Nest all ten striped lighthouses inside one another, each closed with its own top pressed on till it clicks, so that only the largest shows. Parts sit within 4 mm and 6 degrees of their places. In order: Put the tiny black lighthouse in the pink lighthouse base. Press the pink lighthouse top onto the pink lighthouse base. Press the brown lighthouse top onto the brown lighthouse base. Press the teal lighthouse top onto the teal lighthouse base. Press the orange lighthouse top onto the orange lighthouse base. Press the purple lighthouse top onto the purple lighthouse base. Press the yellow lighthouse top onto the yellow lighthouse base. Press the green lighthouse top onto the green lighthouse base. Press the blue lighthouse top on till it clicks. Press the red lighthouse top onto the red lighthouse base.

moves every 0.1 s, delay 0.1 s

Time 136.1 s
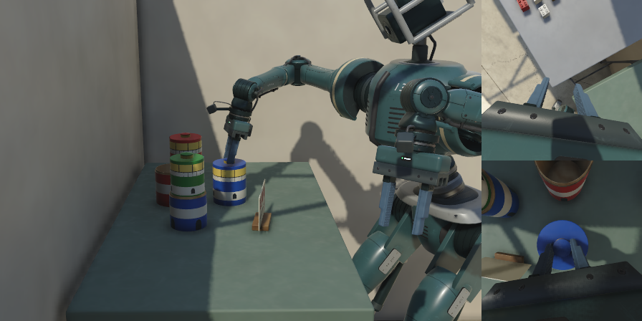C516 R492618676475597494476500597032e550561740 L566593475483597482425499566048e648559491

R498468496
R497456493
R494450486
R492451479
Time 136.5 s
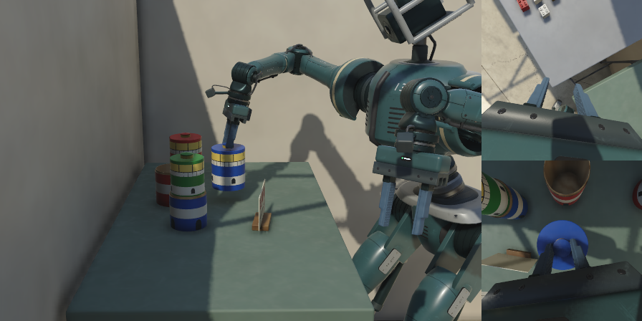C516 R491602673475597494476499597032e549546737 L566593475483597482425499566048e648559491

R489453474
R488454473499501500500
R486455472
R485456471
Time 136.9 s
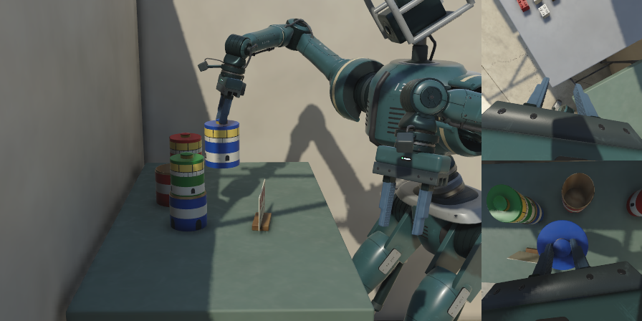C516 R487582662476597494476500597032e546526725 L566593475483597482425499566048e648559491

R483457470
R481460469
R478465466
R476472463e478492461
